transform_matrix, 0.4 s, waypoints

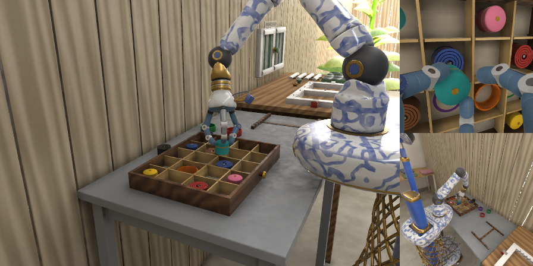R 436 51 113, -10 39 -91, 71 67 21, 38, tips 0 -30 146, 19 10 144, -26 15 146. Base. Camera 278 988 458, 22 -92 -32, -97 -23 -2
matrix: -0.697 0.709 -0.105 0.436 0.627 0.674 0.391 0.051 0.348 0.207 -0.914 0.113; gripper: 0.038; thumb: 0.000 -0.030 0.146; index: 0.019 0.010 0.144; middle: -0.026 0.015 0.146
base: 0.000 0.000 0.000

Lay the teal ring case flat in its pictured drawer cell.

matrix: -0.838 0.501 -0.216 0.344 0.414 0.841 0.348 0.013 0.356 0.202 -0.912 0.106; gripper: 0.023; thumb: 0.000 -0.023 0.144; index: 0.018 0.010 0.144; middle: -0.019 0.007 0.143
